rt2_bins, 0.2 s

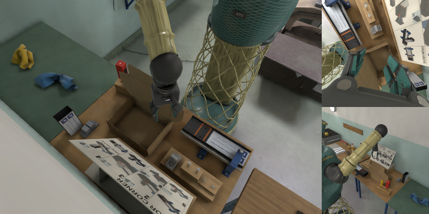R 765 -58 352, -1 0 -100, 70 -72 0, 60. Base. Camera 1102 125 988, -46 -27 -84, -51 86 0

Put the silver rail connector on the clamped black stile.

0 136 143 99 127 130 156 118 128 128 128
